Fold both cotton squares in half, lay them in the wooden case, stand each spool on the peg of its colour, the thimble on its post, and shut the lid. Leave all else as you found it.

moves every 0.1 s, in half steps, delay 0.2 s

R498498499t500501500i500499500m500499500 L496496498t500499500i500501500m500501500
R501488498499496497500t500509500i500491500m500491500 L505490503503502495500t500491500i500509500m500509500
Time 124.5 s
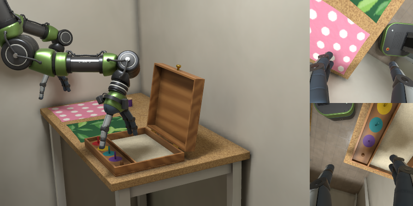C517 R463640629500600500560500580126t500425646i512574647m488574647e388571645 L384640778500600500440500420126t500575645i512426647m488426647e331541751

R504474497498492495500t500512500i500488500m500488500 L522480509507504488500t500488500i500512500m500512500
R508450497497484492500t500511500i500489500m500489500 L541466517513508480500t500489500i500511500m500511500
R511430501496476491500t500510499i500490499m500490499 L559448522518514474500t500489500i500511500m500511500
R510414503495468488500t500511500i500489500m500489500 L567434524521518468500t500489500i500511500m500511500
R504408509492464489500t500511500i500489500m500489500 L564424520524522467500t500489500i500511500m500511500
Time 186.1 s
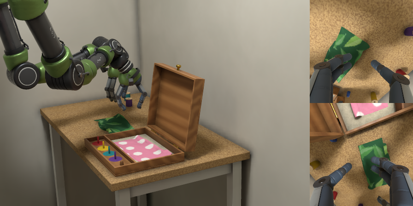C517 R469644729500600500402500481045t500469645i512531647m488530647e422591645 L454644767500600499562501578045t500531645i512469647m488470647e371603707

hold
hold
R497512496 L499510497
R496530495502502501500 L501528498502502501500
R494558495502504501500 L502554496502504501500
R493578492502506501500 L504576497502506501500
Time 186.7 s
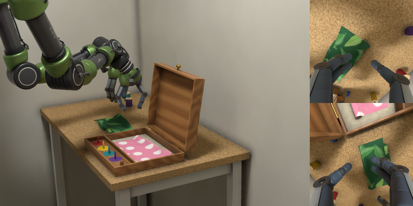C517 R470645729500600500402500481045t500469645i512531647m488530647e422591645 L454645767500600499562500578045t500531645i512469647m488470647e371603707

R492588494 L504584497
R494584495501504498500 L503582499501504498500
R497566496 L501564498
R497546496t500504500i500496500m500496500 L499544497t500496500i500504500m500504500
R499524497t500512500i500488500m500488500 L500524496t500488500i500512500m500512500
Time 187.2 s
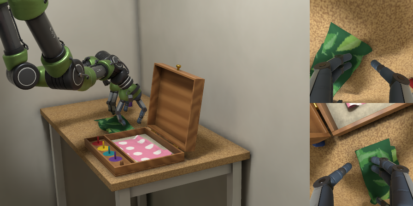C517 R468661729500600500401500484045t500469645i512531647m488530647e422590645 L455661767500600500565500576045t500531645i512469647m488470647e371603707

R498510499t500512500i500488500m500488500 Li500512500m500512500
Rt500511500i500488500m500489500 L500502496t500489500i500512500m500511500
Rt500506498i500495498m500495498 Lt500495499i500505499m500505499
Rt500503500i500497500m500497500 Lt500498500i500503500m500503500
R501502498t500505498i500496499m500495499 Lt500497499i500503499m500503499
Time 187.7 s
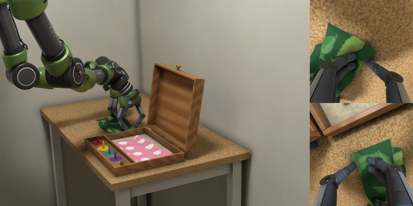C517 R468665729500600501401500484020t500482646i512519647m488519647e422590646 L455665766500600500565500576021t500519645i512481647m488481647e371603707

Rt500513495i500490497m500489497 Lt500489496i500509497m500509497
Rt500520491i500484494m500483494 Lt500481491i500515494m500516494
Rt500518491i500485494m500484494 Lt500481491i500516494m500517494
Rt500512494i500489496 Li500512496
Ri500490497m500490496 Lm500511496
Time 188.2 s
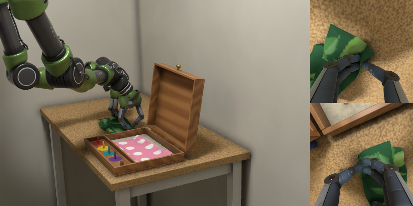C517 R468666729500600500401500484000t500496640i512508643m488508643e422590646 L455666766500600500565500576000t500505640i512491643m488491643e371603707

Lt500490496i500509497
Rt500511495m500489496 Li500509497m500511496
Ri500490496 Lt500489495i500510496m500512495
Lt500488494
Rt500512494m500488495 Lm500513495
Rt500513494
Ri500489496 Li500511496
R499498497i500489495 L498496499
R499484497t500513493i500488495m500487494 L498484499
R499466497 L498466499t500487494m500513494
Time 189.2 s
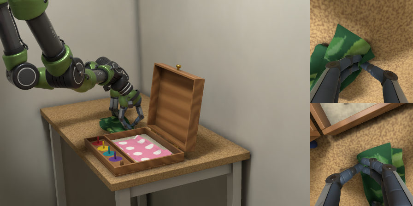C517 R468666729500600501401500484000t500496641i512507644m488507645e422590646 L455665766500600500565500576000t500505641i512493644m488491645e371603706

R499434497 L499434497
R499408497 L499406497i500511495m500513494
R499386497 L499384497m500514494
R500376496 L499376497t500487493
R500374496 L499374497
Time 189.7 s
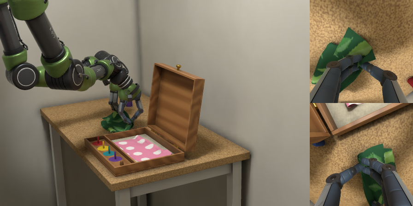C517 R468657729500600501401500484000t500496641i512507644m488507645e422591645 L455657767500600500565500576000t500504641i512493644m488491645e371603706

R500378496 L499380497
R499398497 L499398497
R499424497 L499422497
R499454497 L499454497
L499478497
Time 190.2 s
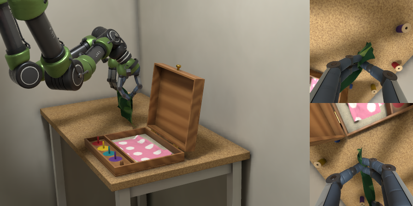C517 R468632729500600501401500484000t500496641i512507644m488507645e422591645 L455632766501600500565499576000t500504641i512493644m488491645e374602708

hold
hold
hold
hold
hold
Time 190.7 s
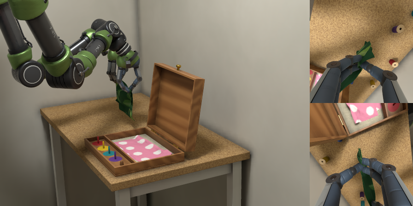C517 R468626729500600501401500484000t500496641i512507644m488507645e422590646 L455626766500600500565500576000t500504641i512493644m488491645e376602709

hold
hold
hold
hold
hold
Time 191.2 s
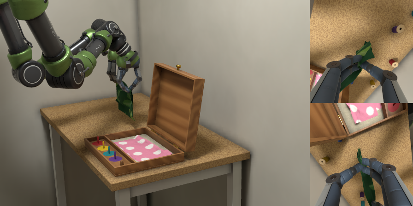C517 R468626729500600501401500484000t500496641i512507644m488507645e422590646 L455626766500600500565500576000t500504641i512493644m488491645e376602709

hold
hold
hold
hold
hold
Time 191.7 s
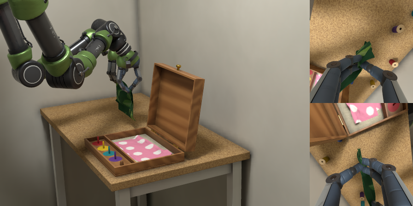C517 R468627729500600501401500484000t500496641i512507644m488507645e422590646 L455626766500600500565500576000t500504641i512493644m488491645e376602709

hold
hold
R498498478 L497498480
R495498457 L493498458502498501500
R493500424500498500500 L488500424
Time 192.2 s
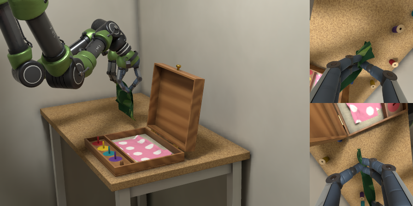C517 R468626729500600501401500484000t500496641i512507644m488507645e422590646 L455626766500600500565500576000t500504641i512493644m488491645e376602709

R489500397500496500500 L484500397500496500500
R488502376 L481502377500496500500
R486502366498496499500 L479502367500496500500
R487502365497496501500 L478504364499496502500
R486504364497494501500 L478504364499494502500
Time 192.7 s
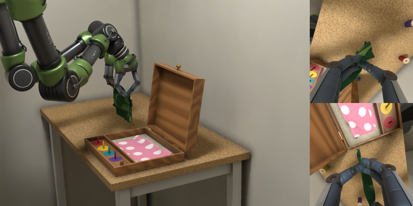C517 R467627711500600501402500482000t500496641i512507644m488507645e419597633 L453627749500600501564499577000t500504641i512493644m488491645e370604703

R486504366499494502500 L480504365
R485504366 L481504364500494500500
R487502365500496500500 L479502363
R486502364498496499500 L478504362498494499500
R485502366498494499500 L479502363
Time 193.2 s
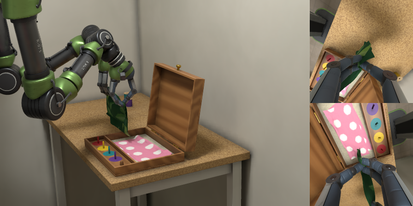C517 R464628683499600500402500479000t500496641i512507644m488507645e411604610 L450628720500600501561499579000t500504641i512493644m488491645e360605698

R485502366 L479504363497494501500
R486502366500496500500 L478504364499494502500
R487506369500496500500 L480506365
R492516378 L485516374499496502500
R497530394498496499500 L493532393499496502500
